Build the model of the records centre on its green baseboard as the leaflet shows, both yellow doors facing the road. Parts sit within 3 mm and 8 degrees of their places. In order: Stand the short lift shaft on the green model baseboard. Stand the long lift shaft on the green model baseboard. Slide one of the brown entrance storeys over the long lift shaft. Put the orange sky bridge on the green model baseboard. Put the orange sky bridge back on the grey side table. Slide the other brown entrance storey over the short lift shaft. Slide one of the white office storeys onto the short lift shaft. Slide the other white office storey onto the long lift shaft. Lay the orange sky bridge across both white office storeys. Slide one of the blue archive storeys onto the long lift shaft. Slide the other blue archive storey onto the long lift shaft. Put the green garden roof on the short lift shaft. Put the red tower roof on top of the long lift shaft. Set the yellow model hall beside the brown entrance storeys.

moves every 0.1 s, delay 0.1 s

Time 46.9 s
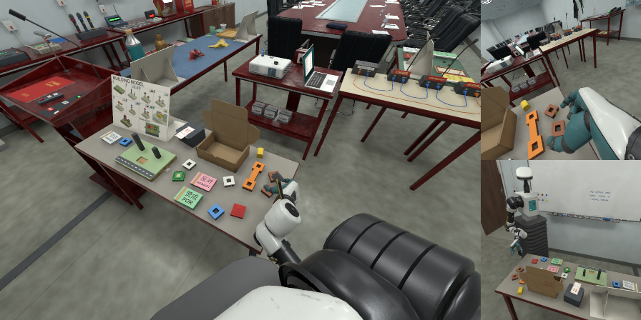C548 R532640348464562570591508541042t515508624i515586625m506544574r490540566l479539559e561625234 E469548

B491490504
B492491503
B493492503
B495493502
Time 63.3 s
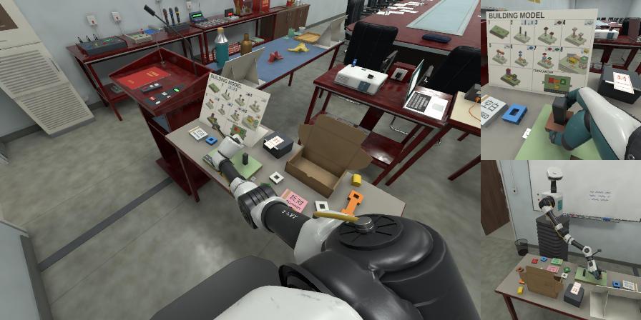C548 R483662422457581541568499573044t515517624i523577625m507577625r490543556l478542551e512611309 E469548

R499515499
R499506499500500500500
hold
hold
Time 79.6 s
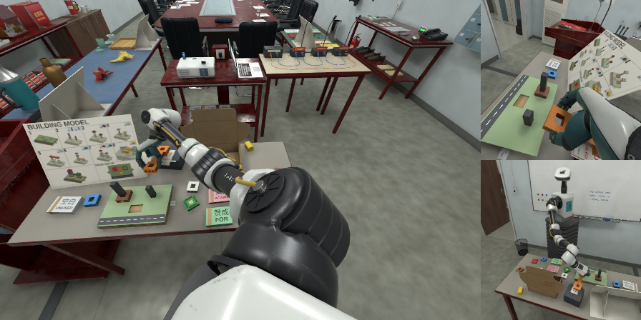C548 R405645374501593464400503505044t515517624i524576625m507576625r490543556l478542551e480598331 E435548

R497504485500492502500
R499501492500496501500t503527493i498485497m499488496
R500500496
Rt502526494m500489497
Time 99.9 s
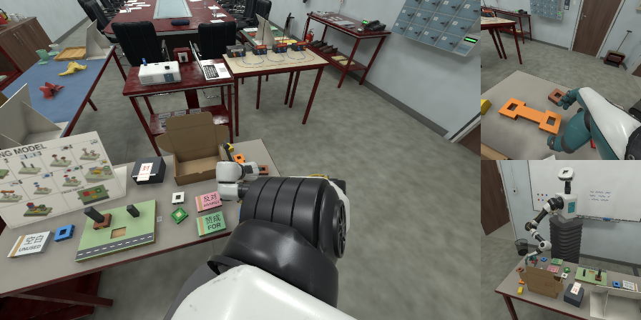C548 R505661379487589544596500529063t515508624i523586625m507586625r490540566l479539560e557607315 E435548

B531504430
R500500499 B529503436
B525503444
B519502457
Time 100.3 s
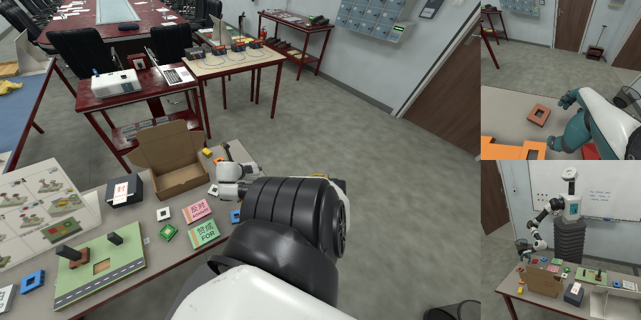C548 R505661379487589544596500529063t515508624i523586625m507586625r490540566l479539560e558606314 E435548

B514502469
B507501483
hold
hold
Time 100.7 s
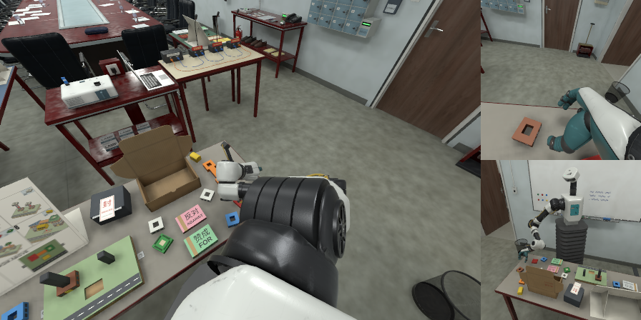C548 R506661379487589544596500529063t515508624i523586625m507586625r490540566l479539560e558606315 E435548

hold
hold
R498501500
R493503505502500501500
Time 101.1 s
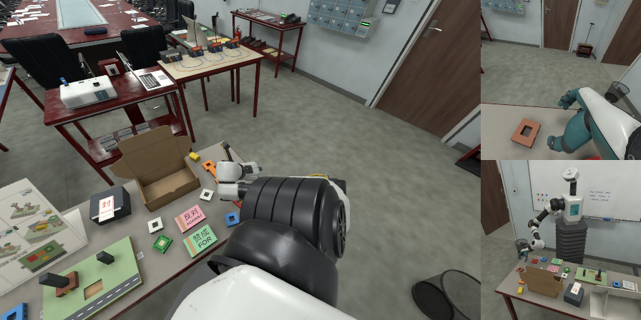C548 R505661379487589544596500529063t515508624i523586625m507586625r490540566l479539560e557606315 E435548

R487505512505499503500
R480509519508498503500
R477512522509497503500
R480514518507498501500
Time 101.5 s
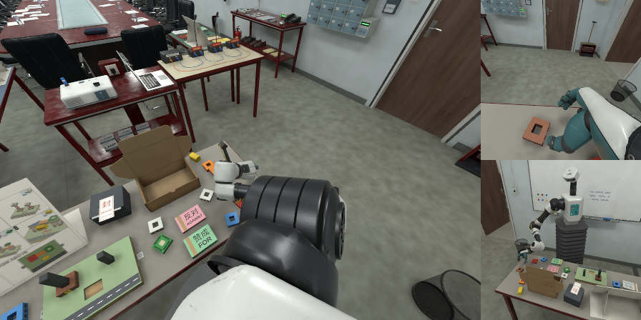C548 R500663384484586549595501530063t515508624i523586625m507586625r490540566l479539560e552612312 E435548

R487514512504498500500
R493511506
R498506502
hold
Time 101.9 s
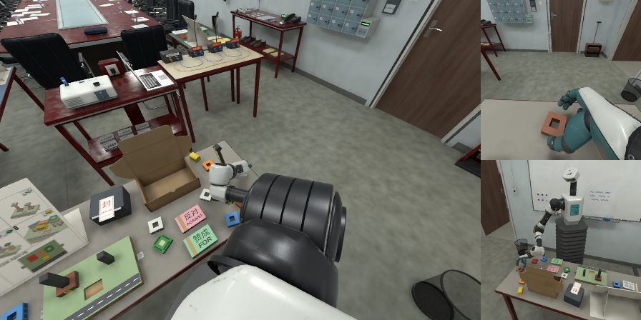C548 R494668390481582554594500533063t515508624i523586625m507586625r490540566l479539560e543619309 E435548

hold
hold
R499508502
R498516505501500500500
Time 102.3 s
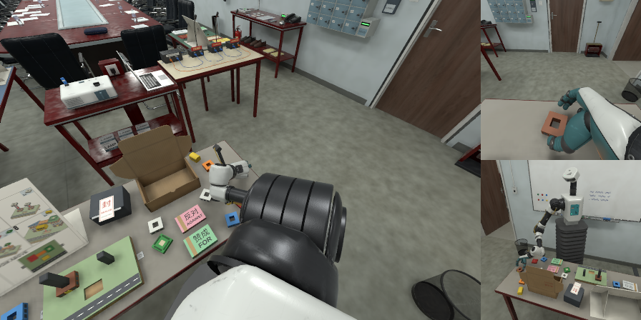C548 R494669390481582554594500533063t515508624i523586625m507586625r490540566l479539560e542619308 E435548

R498518504
R499514502
R500508500
hold
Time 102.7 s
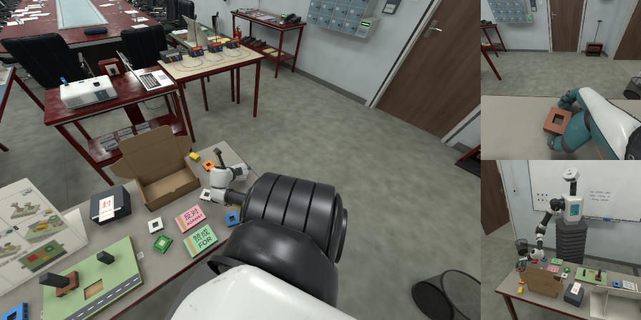C548 R494675392481582555594499533063t515508624i523586625m507585625r490540566l479539560e539621307 E435548

hold
Rt500507500i500494500m499494501
Rt500513500i500488500m499488501
Ri500488500
Rt500505500i500499500m499497500r500500499l500500499
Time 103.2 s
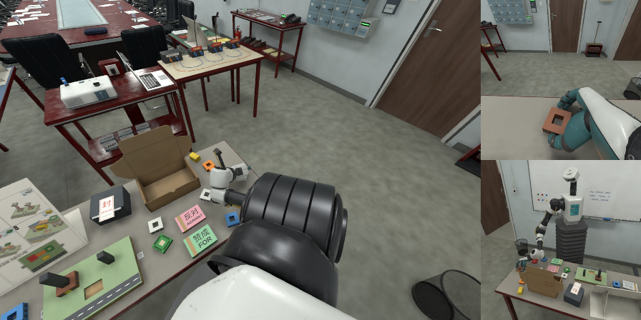C548 R494675392482582555594499533052t515514624i523580625m507583626r490540566l479539560e538621307 E435548

Rt501518497i499493499m499494498r500500498l500500498
Rt503533491i499485497m499487496r500500497l501500497
R499502499t504537488i498480496m499482495r500500497
R499495499r500500497l501500497
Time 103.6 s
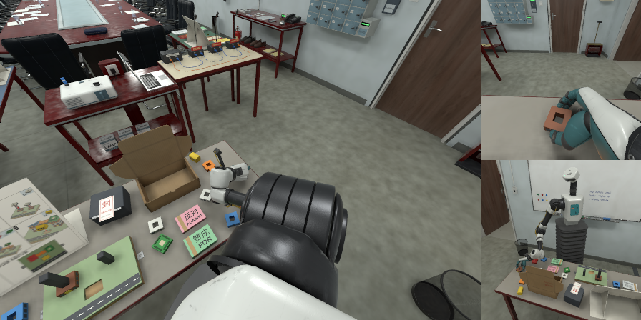C548 R494675392482582555594499533044t515520624i524578626m507579625r490540564l479539558e538621307 E435548

R499488499t504537487i498476494m498479494r500500497
R499481499t504535488i498477495m499481495r500500497l500500498
R500479499t503533490i499479496m499483496r500500497l500500498
R500482500t503530491i499482496m499485496l500501498
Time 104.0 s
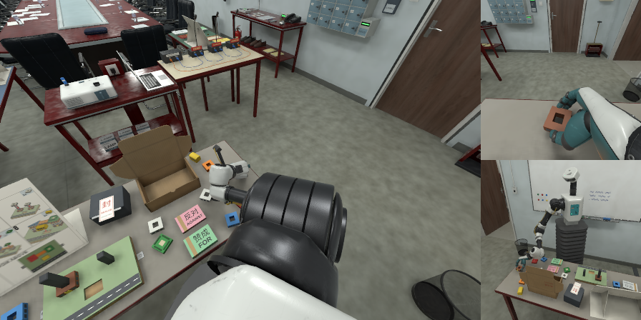C548 R494669392481582555594500533044t515519624i523578625m507578625r490540560l479539555e541620308 E435548

R499489500t503527493i499485497m499487497r500501497l500501498
R499495499t502524494i499487498m499489497l500501498
Rt502522495i499488498m500490498
Rt502520496m500491498r499501499l500501499
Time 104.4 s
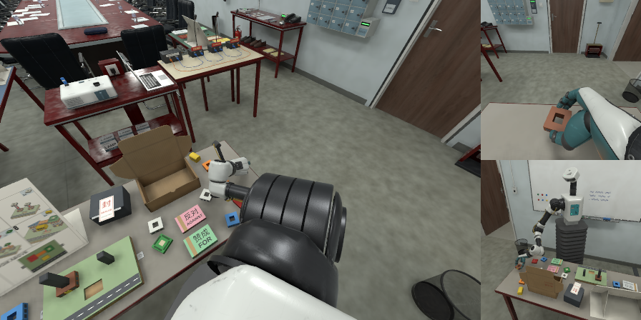C548 R494665392481582554594500533044t515518624i524578625m506578625r491540557l479540552e543618311 E435548

hold
R498500499t502522495i499487498m499490498r500502499l500501499
R493497497498497499500t502525494i499486498m499489498
R487494494496494497500t503528493i499484497m499487497
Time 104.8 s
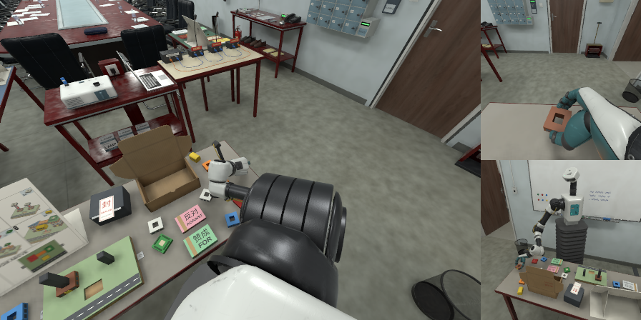C548 R494665392481582554594500534044t515518624i524577625m507578625r490542556l478541551e543618311 E435548

R480490491494490496500t503529492
R474488488492486495500r499501500
R471486487492485495500i498484497
R471486487492485495500t503528493
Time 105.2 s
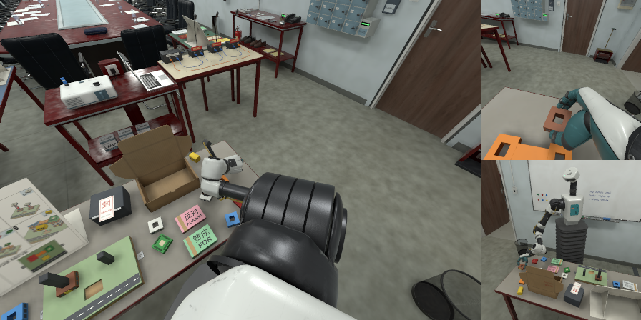C548 R484660387478588542587498549044t515518624i524577625m506578625r490543556l478541551e541619311 E435548

R471486487492484495500
R471487487491483496500
R470487487492483497500t502526493i499485497m500488497
R472488487493484497500t502525494m500489497
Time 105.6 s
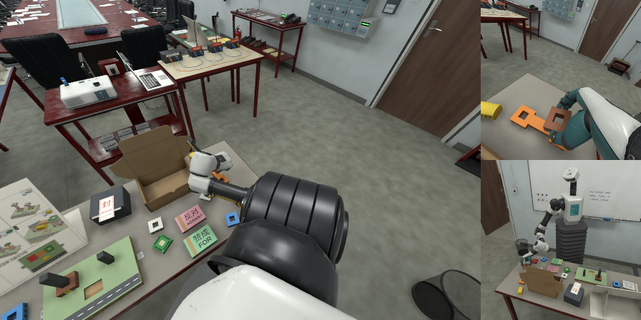C548 R472655381476594525573500568044t515518624i523577625m506578625r490543556l478541551e535621311 E435548

R472489487492483497500
R471490487492483497500i499486497
R471490487493483498500
R472492487493483498500
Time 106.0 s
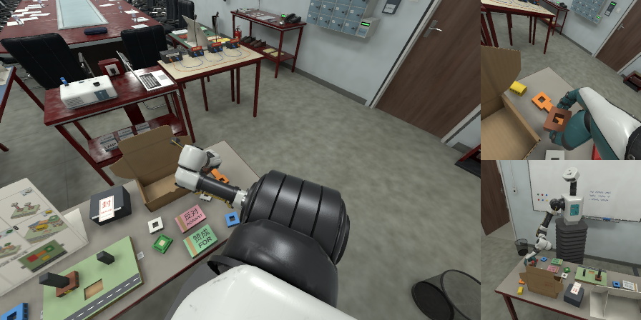C548 R462650376476596511557505582044t515518624i523577625m507578625r490543556l478541551e527623310 E435548

R473493487494483498500
R473494487494482499500
R474495487494482499500
R474495487494482499500
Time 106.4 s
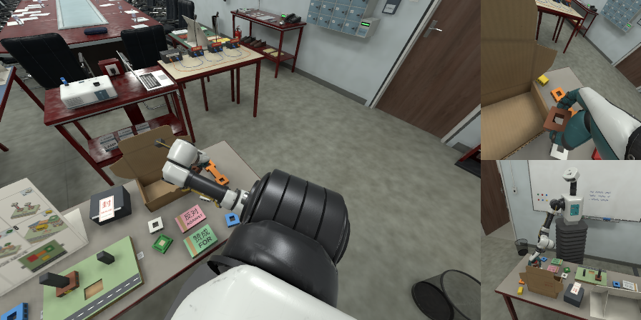C548 R449647370478597494531513594044t515518624i523577625m507578625r490543556l478541551e518624309 E435548

R473496487494482499500
R474496487494483499500
R475497487494483500500
R475498487495482500500
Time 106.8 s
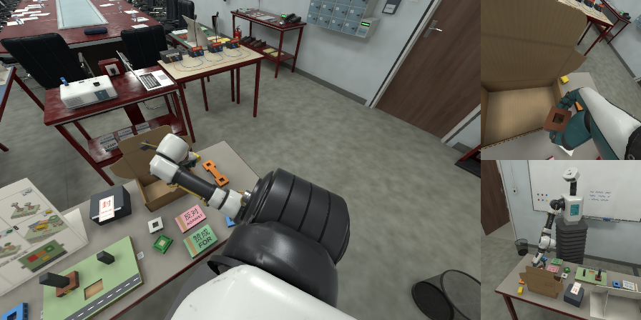C548 R438645364484597480506521597044t515518624i523577625m507578625r490543556l478541551e509624309 E435548

R474498487495482500500
R474498487495482500500
R475498487496482501500
R476498486496482501500
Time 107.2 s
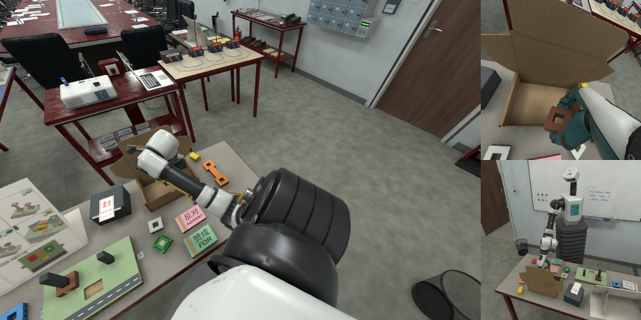C548 R427644358491595469480529594044t515518624i523577625m507578625r490543556l478541551e500624308 E435548

R476499486496482501500
R476499486496482502500
R475499486496482502500
R476499486497482502500
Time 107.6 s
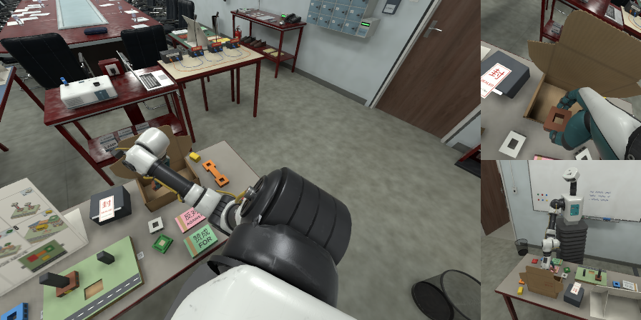C548 R418643352499592462455534583044t515518624i523577625m507578625r490543556l478541551e491622307 E435548

R476499485497482502500
R477499485497482503500
R476499485497482503500
R477499485497482503500
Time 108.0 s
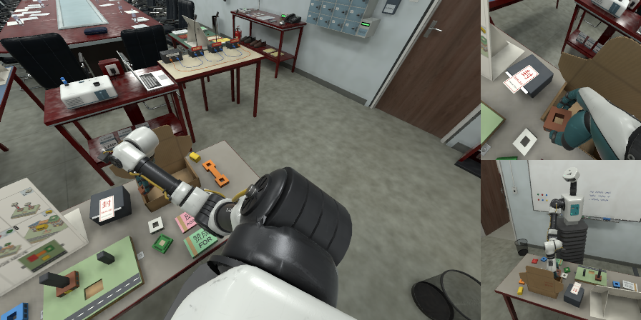C548 R408643346507591458434535566044t515518624i523577625m507578625r490543556l478541551e483619306 E435548

R478499484498482504500
R478500484498482504500
R478500484497483504500
R479500483497483504500
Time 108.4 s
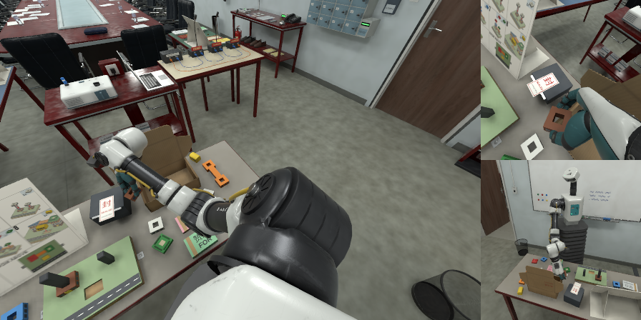C548 R398643340514589457417534544044t515518624i523577625m507578625r490543556l478541551e475615305 E435548

R480500482497482505500
R481500482497482505500t502526493
R481500482498483506500
R481501481497483506500
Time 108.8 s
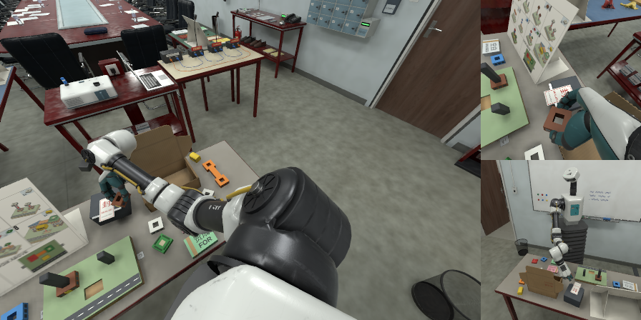C548 R391642334519588457407530522044t515518624i523577625m507578625r490543556l478541551e467611304 E435548

R483501480497483506500
R484501479497483506500t502527493i499485498m500488497
R486502479496483506500
R488502478495483506500
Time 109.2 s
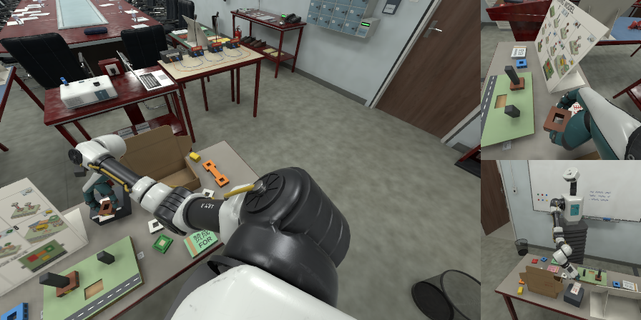C548 R383643324522588458403522493044t515518624i523577625m507578625r490543556l478541551e461606303 E435548

R490502477495484506500
R492503475494484506500
R496504474493484506500
R499505474492484505500t502525493m499489497
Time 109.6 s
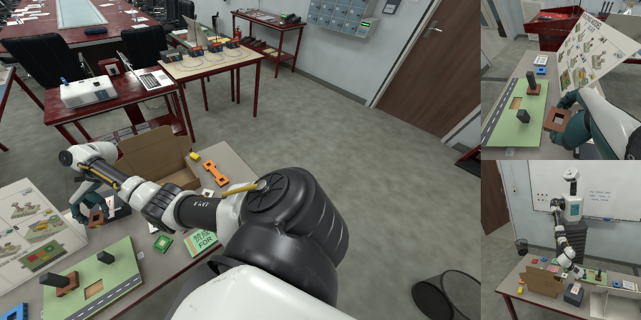C548 R379644315525587457406511468044t515518624i524577626m507578625r490543556l478541551e456601302 E435548

R502505475492485504500
R504505476493486503500
R505505481495490502500
R505503487496494501500
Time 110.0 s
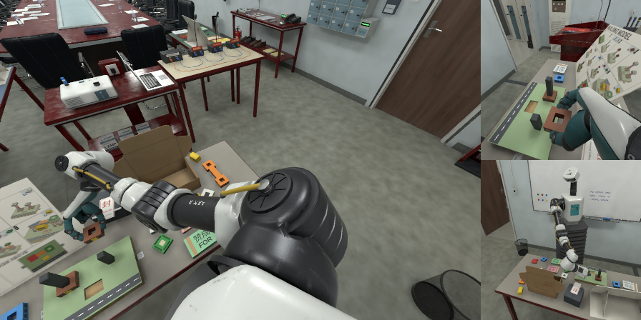C548 R380646304530583454415502448044t515518624i524577626m507578625r490543556l478541551e452597301 E435548

R504502493498496501500
R502501496
R501501498500500500500
hold
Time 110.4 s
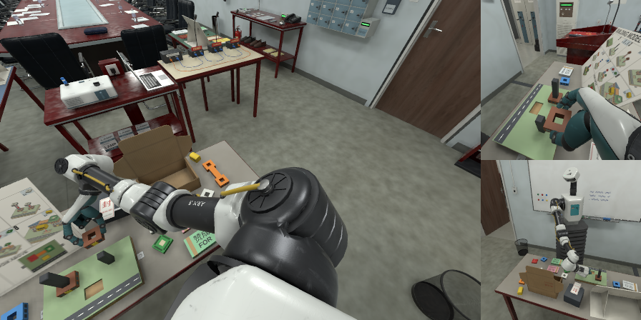C548 R381647302532582453417500444044t515518624i524577626m507578625r490543556l478541551e452597301 E435548

R500500499
hold
Rt503526494
hold
R501500498
R505501491
R510501484
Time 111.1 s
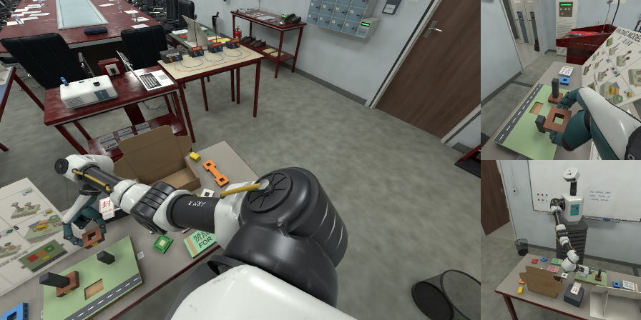C548 R381647302532582453417500444044t515518624i524577626m507577625r490543556l478541551e452597300 E435548

R513502478499500500500
R514503477
R511505481
R508506487
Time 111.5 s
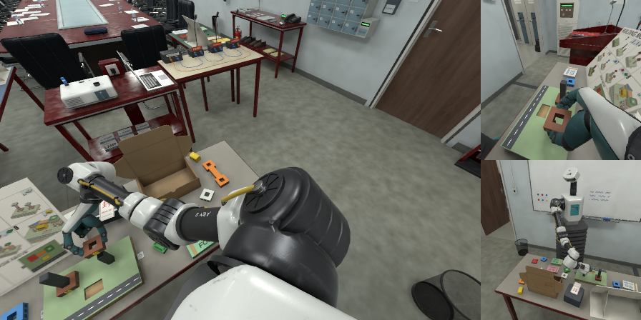C548 R386647294531582452417499444044t515518624i523577626m507577625r490543556l478541551e458607294 E435548

R504507493
R502508497
R501509499
R500509499
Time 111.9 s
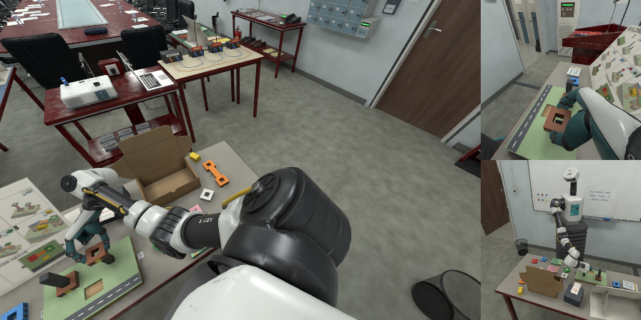C548 R388650291532582452417499444044t515518624i523577626m507577625r490543556l478541551e461611291 E435548

R500514499
R500521499500501500500
R500526500
R500527500
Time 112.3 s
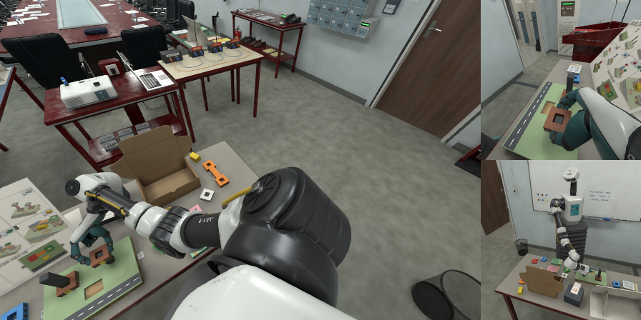C548 R388656291532582452417499444044t515518624i523577626m507577625r490543556l478541551e460610292 E435548

R500526499
R500522499
R500514499
R500506500
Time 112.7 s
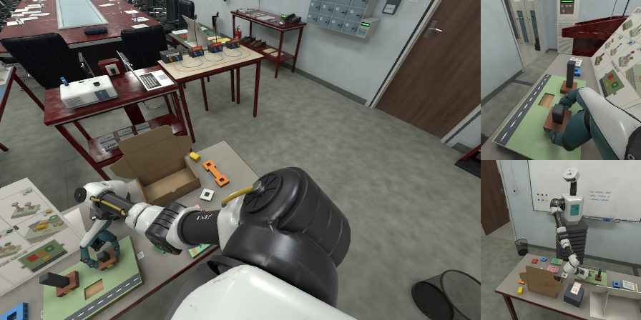C548 R388667291532581451417499445044t515518624i523577626m507577625r490543556l478541551e458608293 E435548

R500502499
R500501499
hold
hold
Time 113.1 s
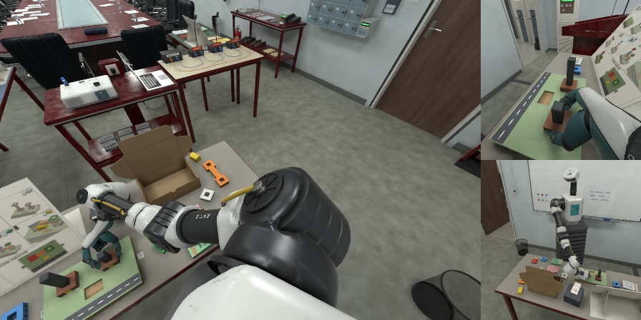C548 R388668291531582452417499445044t515518624i523577626m507577625r490543556l478541551e458607294 E435548

Rt501513498i499493499m500495499
R500501499499500500500t500501500i500500501m500499500
Rt500498500i500502500m500502500
Rt500496500i500504500m500504500
R501501499t500492500i500508499m500508500r500499502l500499501
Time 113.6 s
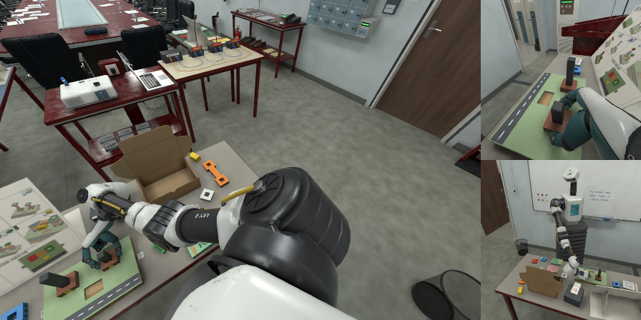C548 R388668291531581451417499445048t515515624i523579626m507579625r490543556l478541551e457607294 E435548

Ri500506500m499508500r500500504l501498505
Rt500496500i500503500r500499504l500499504
R500499500l500499503
R499492502t500501500i500499500r500497504l500499504
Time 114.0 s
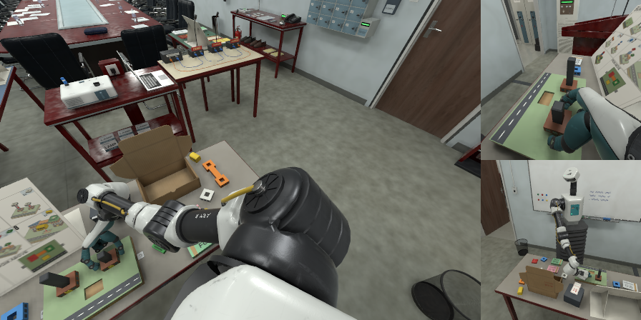C548 R388668291531581451417499445062t515509624i523585626m506586625r490542560l478540554e458607294 E435548

R497484505501501500500t500499500i500501500r500498505
R497478508501505499500m500499500l501500503
R498475511501509497500
R502475515501514496500r500500501l501500501
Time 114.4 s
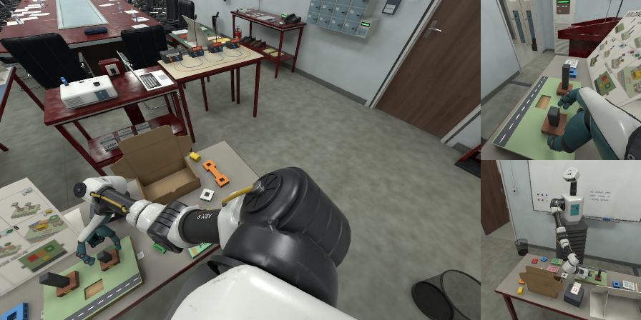C548 R387662293530582451415500447063t514508624i523586626m506587625r490540565l478539558e459608294 E435548

R506477517501517496500
R511482516502518495500
R513486516502518495500
R515491515502518495500
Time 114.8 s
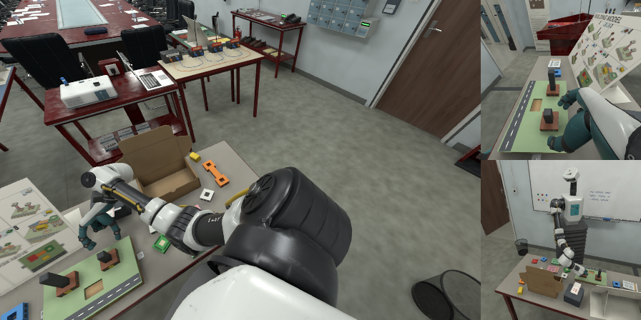C548 R389652301522581446404507472063t514508624i523586626m506586625r490540566l479539559e468615294 E435548

R516493515502518495500
R517494514502518495500
R519495514502518495500
R520497514502518495500
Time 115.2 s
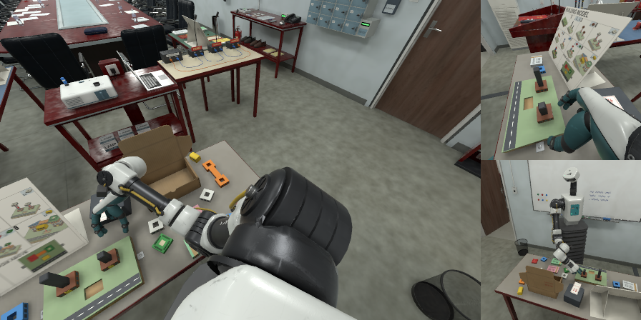C548 R395649307514582444401514495063t514508624i523586626m506586625r490540566l479539559e478621294 E435548

R520498514502519496500
R521499514503519496500
R522499514502518497500
R522500514502518497500
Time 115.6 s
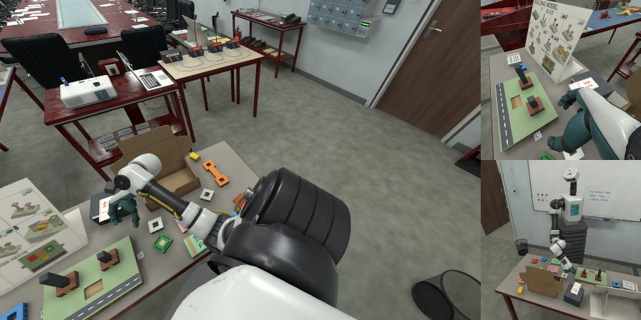C548 R404647314502583445406520527063t514508624i523586626m506586625r490540566l479539559e489626294 E435548

R522500514502518497500
R523500513502519498500
R524501513502519498500
R524502513502518498500
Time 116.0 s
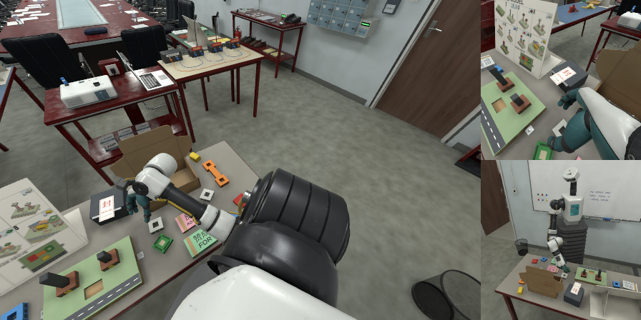C548 R414647321489585448418521552063t514508624i523586626m506586625r490540566l479539559e502629294 E435548

R524502513502518499500
R524502513503519499500
R525502513503519499500
R526502514503519500500
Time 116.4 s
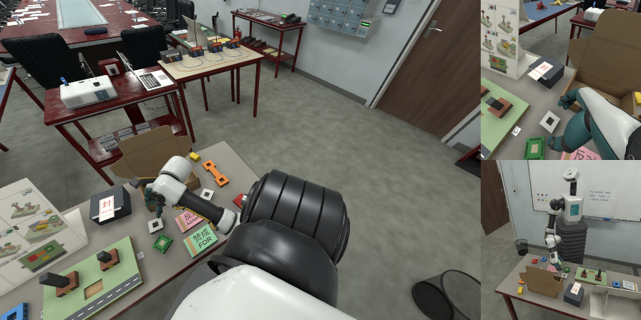C548 R423647327477587456436520574063t514508624i523586626m506586625r490540566l479539559e515630293 E435548

R526502514503518501500
R526503514503518501500
R526504514503519501500
R528504514503519501500
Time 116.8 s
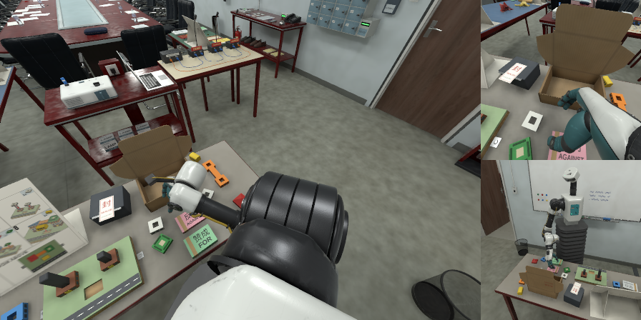C548 R435648334465588468458516589063t514508624i523586626m506586625r490540566l479539559e528629293 E435548

R528505514504518502500
R529506515505518502500
R529507516505519503500
R529508516505518504500
